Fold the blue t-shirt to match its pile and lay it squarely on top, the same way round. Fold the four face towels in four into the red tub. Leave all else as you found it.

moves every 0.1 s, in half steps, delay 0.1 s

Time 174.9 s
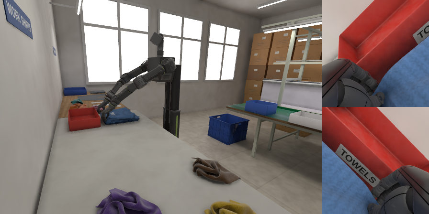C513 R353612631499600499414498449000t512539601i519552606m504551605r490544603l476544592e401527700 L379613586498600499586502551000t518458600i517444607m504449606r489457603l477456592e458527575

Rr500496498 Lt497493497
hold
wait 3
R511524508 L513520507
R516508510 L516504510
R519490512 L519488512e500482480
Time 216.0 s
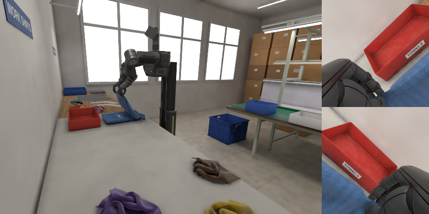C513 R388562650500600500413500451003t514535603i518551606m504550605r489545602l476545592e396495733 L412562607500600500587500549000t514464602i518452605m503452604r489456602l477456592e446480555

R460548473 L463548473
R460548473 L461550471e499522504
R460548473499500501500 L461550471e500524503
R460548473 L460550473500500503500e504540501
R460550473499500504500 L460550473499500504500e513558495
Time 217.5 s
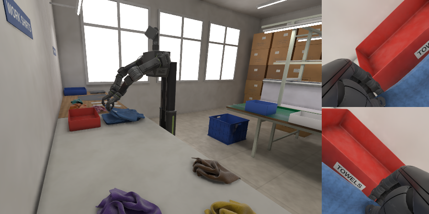C513 R361595634493600496413492451002t514535603i518551606m504550605r489545602l476545592e392511712 L386595591493600496587508549000t514464602i518452605m503452604r489456602l477456592e454511557

R470544482 L470544479496500507500
R473542482496500507500 L470540482496500507500
R474538484496500507500 L473538485496500507500
R476534485496500507500 L476536485497500506500
R477530486497500506500e506520465 L477532486497500506500
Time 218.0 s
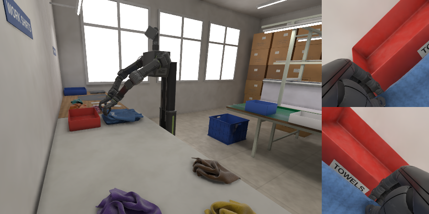C513 R355604631489599493414487451002t514535603i518551606m504550605r489545602l476545592e393518705 L380604587489599494586513549000t514464602i518452605m503452604r489456602l477456592e453517564

R480528486497500506500e506518465 L480528486497500506500
R483526489497500506500 L484524490497500506500
R487522490 L490522490497500506500
R490518493499500504500 L493518493
R494514494 L493514493499500504500
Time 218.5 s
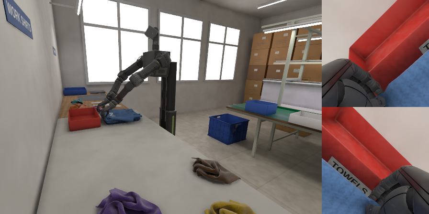C513 R351609629486599492414484451002t514535603i518551606m504550605r489545602l476545592e395521700 L376609585486599492586516548000t514464602i518452605m503452604r489456602l477456592e453521569

R497510497 L496510496
hold
R501500499499500501500
hold
hold
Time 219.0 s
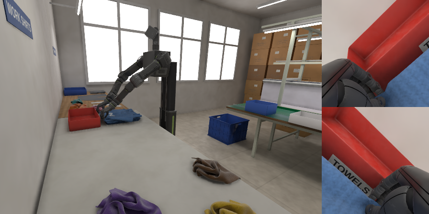C513 R351610628485599491414483451002t514535603i518551606m504550605r489545602l476545592e396522699 L375610585485599492586517548000t514464602i518452605m503452604r489456602l477456592e453522571

hold
L503498500
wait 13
Rt501515494i499487495m500494498r500499500 L503498500t500488495i499511496
R503498500t500508497i500491497m500497499r500502500l500502500 Lt500494498i499506498m501501500r500498500l500497500
R503496500t499495501i500499499m500502500r500507500l500507500 L506496500t499506501i499498499m500496500r500492500l500493500
R504496501t499493501i500500499m500501499l500506500 Lt498509502i499497500m500497501l500494500
R504494501t499487501i500505499m500506499r500508500l500508500 L506494500t498514503i500492500m500492501r500490500l500493500
R507490501t499487501i500506500m500506500r500506500l500507500 L504490501t499513502m500495501l500493500
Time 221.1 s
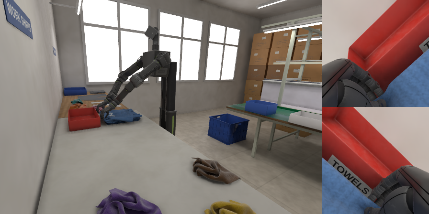C513 R351610628485598491414483451010t513529604i517552605m504552605r489552602l476552592e396522699 L376610585485598492586517548011t513471604i517449605m503448605r489448602l477449592e453522570

R506482500i500505500 L504482501t500507501i500495500r500496500l500493500
R504474501t500497500i500502500l501503500 L504474501i500499500
R503462500t500501500m499500500 L504462501e494476477
R503450500t500501500i500501500m500501500r500502500l500503500 L504450501t500501500i500498500m500498500r500498500l500497500e492468470
R507438501 L507438501i500498500l500498500e492460465
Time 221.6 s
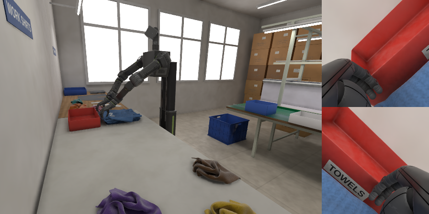C513 R351604629485598491414483451022t512522604i518556605m503557605r489556602l477558592e394519702 L376604585485598492586518548022t513478605i518444605m503444605r489444602l477442592e453519566

R510428507t500498500i500502500m500502500r500503500l500503500 L514430503m500498500l500498500e496456458
R522422524503498497500 L534422502501502496500t500501500i500498500m500498500r500498500
R533416543506494494500t500498500i500502500m500502500r500502500l500502500 L558416500504506493500t500502500m500498500l500498500
R544416558507490490500e490430577 L575416500504508490500i500498500r500498500
R549420564507490490500t500498500i500502500m500502500r500502500l500502500e497430581 L583420500505510489500t500502500m500498500l500498500
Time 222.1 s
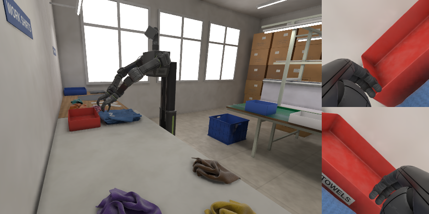C513 R355589634487599493415485449027t512520604i518559605m503559605r489559602l477561592e391509713 L383589586487599493587514546027t513480605i518441605m503441605r489441602l477439592e455508553

R555430564505490489500e504436576 L586428502505510489500t500502500i500498500r500498500l500498500
R558440564505488489500 L586440502505512489500i500499500
R562450562507484490500 L588450504505512489500e539458448
R568458562505480491500 L588458507504514490500e539464454
R571464562506478494500 L591464509504514493500e539468460
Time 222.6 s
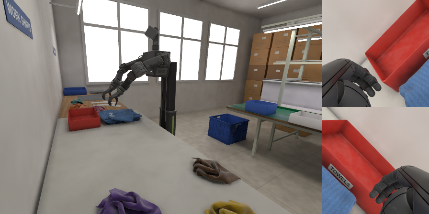C513 R368576648495600496421494440030t512518604i518560605m503560605r489561602l477563592e394497729 L402576587494600497592506539030t512482605i518440605m503440605r489439603l477437592e463499541

R575470563506478494500 L591470512503516494500
R578472563506478494500 L592474514503516494500
R583476563506476494500 L591478515501516493500
R588482562506476494500 L592484516503516491500e538488475
R586488558503478494500 L587488517503514491500e534492479
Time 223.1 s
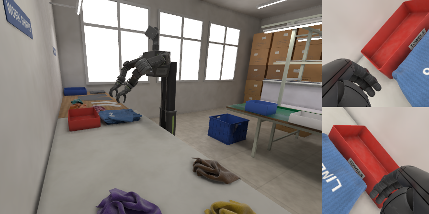C513 R382571660498600499430498429030t512518604i518560605m503560605r489561602l477563592e403491743 L419571589498600499596503529030t512482605i518440605m503440605r489439603l477437592e472495534

R563494541501484496500 L563492513503510494500e522492485
L535496506
R514500508501496499500
hold
hold
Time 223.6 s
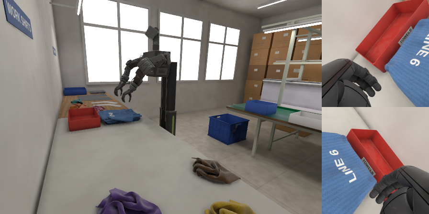C513 R390570665500600500435500424030t512518604i518560605m503560605r489561602l477563592e408488748 L427570591500600500597500525030t512482605i518440605m503440605r489439603l477437592e475495532

hold
B497500500
B486499500
B471498501
B457496501
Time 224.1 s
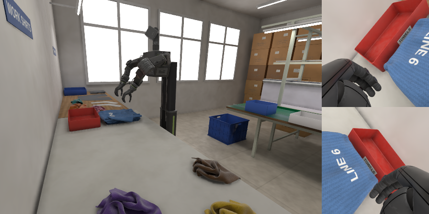C513 R395571668501600500435501424030t512518604i518560605m503561605r489561602l477563592e412488752 L432571594501600501597499525030t512482605i518440605m503440605r489439603l477437592e479495535

B447496501
B440495501
B439496501
B443496501
B452496500
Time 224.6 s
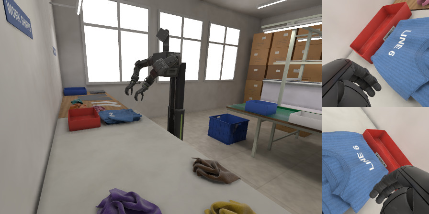C513 R420570685500600500435500424030t512518604i518560605m503560605r489561602l477563592e436488767 L457570611500600500597500526030t512482605i518440605m503440605r489439603l477437592e504495551

B463497500
B478498500
hold
hold
hold
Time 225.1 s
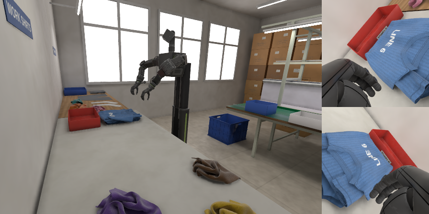C513 R428570691500600500436500424030t512518604i518560605m503560605r489561602l477563592e445488773 L465570616500600500597500526030t512482605i518440605m503440605r489439603l477437592e513495558

hold
hold
R510494504
hold
hold
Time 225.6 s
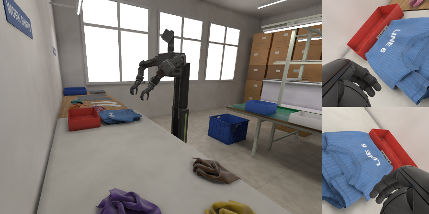C513 R428570690500600500436500424030t512518604i518560605m503560605r489561602l477563592e445488773 L465570616500600500597500526030t512482605i518440605m503440605r489439603l477437592e513495557

hold
hold
hold
hold
hold
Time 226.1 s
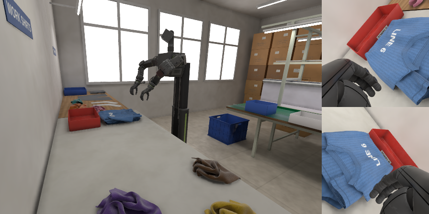C513 R428570690500600500436500424030t512518604i518560605m503560605r489561602l477563592e445488773 L464570616500600500597500526030t512482605i518440605m503440605r489439603l477437592e513495557

B505500500
B514501500
B526502500
B537503500
B546503500
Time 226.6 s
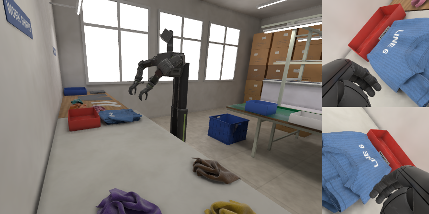C513 R421570686500600500436499424030t512518604i518560605m503560605r489561602l477563592e437488768 L458570611500600500597500526030t512482605i518440605m503440605r489439603l477437592e505495552

B551503500
B552503500
B550503500
B546503501
B539502501
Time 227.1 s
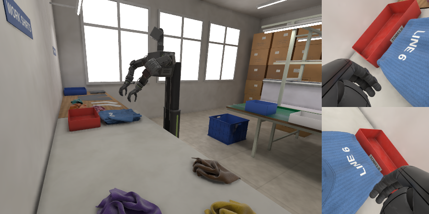C513 R398570670500600500436500423030t512518604i518560605m503560605r489561602l477563592e415488754 L434570596500600500597500526030t512482605i518440605m503440605r489439603l477437592e483495538

B529502500
B517501500
hold
hold
hold
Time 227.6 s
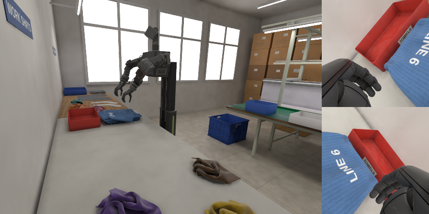C513 R391570666500600500436500423030t512518604i518560605m503561605r489561602l477563592e409488750 L428570592500600500597500526030t512482605i518440605m503440605r489439603l477437592e477495534

hold
hold
hold
hold
hold
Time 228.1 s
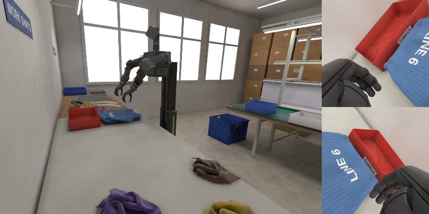C513 R391570666500600500436500423030t512518604i518560605m503560605r489561602l477563592e408488749 L428570592500600500597500526030t512482605i518440605m503440605r489439603l477437592e477495534

hold
R478504476500508500500t500499500i500501500m500501500r500501500l500501500 L472504498500494500500t500501500i500499500m500499500l500499500
R449512452500516500500i500502500m500502500r500502500l500502500 L438512496500490500500t500502500i500498500m500498500r500499500
R426518432500520500500 L411518492500486500500e451508531
R421522427500522500500t501498500i500502500l500502500 L404524491500484500500t500502500m500498500r500498500l500498500e447510535
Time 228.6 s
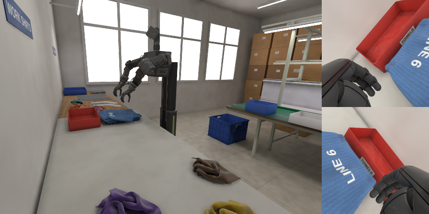C513 R385572660500600500431500428032t512517604i518562605m503562605r489562602l477564592e403491743 L420572592500600500595500530033t512483605i518438605m503438606r489438603l477436592e472495536

R426526429499524501500m500501500 L409526493500484500500i500499500e448516539
R434528434499524501500t500498500i500501500m500501500r500501500 L416530495500484503500t500502500i500499500m500499500r500498500e451516539
R442532439500524503500i500501500l500501500 L424532496500484503500e456520541
R445534442500524503500t500499500 L426534496500484503500
R449542443500520503500 L428540494499486501500
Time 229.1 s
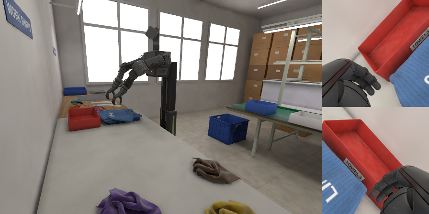C513 R371578647500600500420500440036t512515604i518563605m503563605r489564602l477566592e394498728 L402578590500600500591500541036t512485605i518437605m503437606r489436603l477435592e463499544

R449550443499514501500 L428548494499490501500
R452558443499510501500e481538421 L428558494499492501500
R455564446500508500500 L431566494
R459568450501508501500 L436570494500494503500
R465570455501508501500 L443570496500494503500
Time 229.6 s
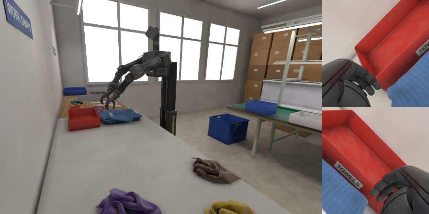C513 R360590636501600500415500447036t513515604i518564605m503563605r489564602l477566592e390506712 L387590589501600500589500546036t512485605i518437605m503437606r489436603l477435592e456507555

R474566464499508501500 L458566498500494503500e479542563
R482560475499508501500 L470560499499494501500
R491552486 L484552499
R498546493 L494546500
R501540499 L501542499
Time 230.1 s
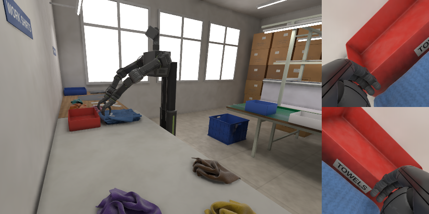C513 R356603631500600500413500451036t513515604i518564605m503563605r489564602l477566592e392514702 L380603589500600500587500549036t512485605i518437605m503437606r489436603l477435592e453515566

R503536500 L504538498
R503534500 L504534498
R503530500 L503530500
R503526500 L503526500
R503520500 L503520500
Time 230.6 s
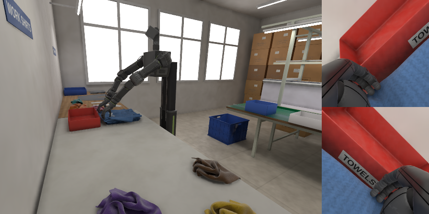C513 R356610630500600500413500451036t513515604i518564605m503563605r489564602l477566592e394519699 L380610589500600499587500549036t512485605i518437605m503437606r489436603l477435592e453520571

R503512500 L504514501
L503506500
R503504500 Lt501500500
hold
hold
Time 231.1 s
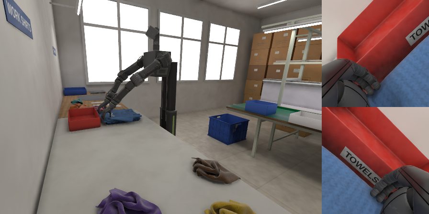C513 R356611630500600500413500451036t512515604i518564605m503563605r489564602l477566592e395520698 L380611589500600500587500549036t512485604i518437605m503437606r489436603l477435592e454521572

Lt502501500
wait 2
R504500501t500503500i500498500m500499500r500496500l500495500 L504502501t501497500i500502500m500501500r500505500l500504500
Rt501511498i500494499m500497499r500494500l500494500e496496496 L506500503t501489498i500506499m500504499r500507500l500506500
R506500503t502519496i500490498m500495499 L507500501t502481496i500510498m500506498
R506500503t502521495i500489498m500494499r500496500l500497500 L507500501t503479495i500511498m500506498r500504500l500504500
Rt502517495m500494499r500497500l500497500 Lt502483496i500509498m500505499r500504500l500503500
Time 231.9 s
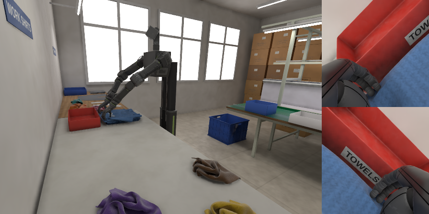C513 R357611631500600500413500451021t513525603i518557604m503560605r489559602l477560592e394519698 L381611589500600500587500549020t513474602i518443604m503441604r489442603l476440592e454521571

R506500503t501511497i500493499m500494499r500496500l500496500 L507500501t501489497i499507498m500505499r500505500l500504500
Rt501507498i499494499m500495499r500495500l500495500 Li499507499m500505500r500505499l501505500
R509498503t500506498i499494498m500495499l500496500 L509500503t501493498i500507499m500505500r500505499
R509498503t500506498i499493498m500495499r500496500l500496500 L509500503i500508499l500504500
R509500503t501507498m501495499r500496499 L509500503t501493498i500508498m501505499r501504500l500503500
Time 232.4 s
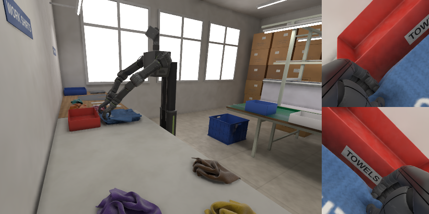C513 R357611631500600500413500451005t514536600i517552604m503554604r489554603l476554592e394519699 L381611589500600499587501549005t514464601i517448604m503446604r489447602l477446592e454521571

Rt501507498i500493499l501498500 L509500503t501492497i499509497m501506499r501504500l500503500
R506500503m500495499r501497499l501498500 Lr500504500l500503500
R507500504t501508497i500492498m500495499r501497500l500498500 L507500504t501491497i500510497m500505499r500504500
Rt501509496m500495499l500497500 L507502504l500502500
Ri500491497m500495499r500497500 Lt501490496m500505498
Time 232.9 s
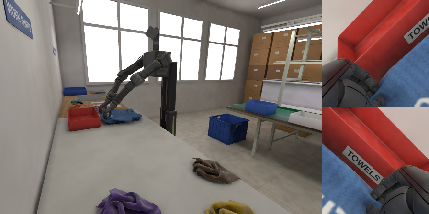C513 R358611631500600499413499451003t514536601i517551604m503552604r490550602l477551592e394519700 L382611590499600499587501549002t514463601i518449605m504449605r489452602l477450592e454521570

Rt501510496m500495499 Li499510497r500502500l500502500
Lm500506499
R504502501m500495498r500498500l500499500 Li499511497
Ri500491497m500494498 Lt501489495m500506498r500502499l500501500
L507502501i500511496m500506498r500503499l500501500
L507502501t501488495i500511496l500502500
